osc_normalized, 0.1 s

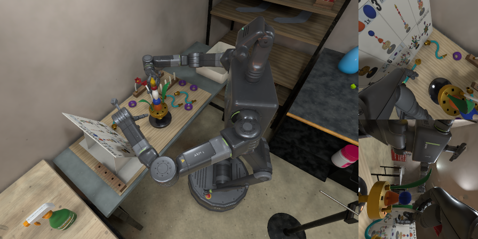R 495 -132 1074, 21 89 -40, -82 38 42, 2, tips 14 37 124, 24 55 125, 6 53 125, -10 43 56, -21 40 52. L 508 67 1045, -42 -67 -61, -63 -26 73, 96, tips 15 12 123, 23 -106 124, 6 -106 125, -10 -40 66, -22 -39 60. Base. Camera 181 631 1876, 12 -58 -80, -99 -14 -4

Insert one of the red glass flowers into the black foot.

[0.000, 0.004, -0.015, 0.000, 0.000, 0.000, 1.00, 0.000, 0.000, 0.000, 0.000, 0.000, 0.000, 0.000, 0.000, 0.000, 0.000, 0.000, 0.000, 0.000, 0.000, 0.000, 0.000, 0.000, 0.000, 0.000, 0.000, 0.000, -1.00, 0.000, 0.000, 0.000, 0.000, 0.000, 0.000, 0.000, 0.000, 0.000, 0.000, 0.000, 0.000, 0.000, 0.000, 0.000, 0.000, 0.000, 0.000]
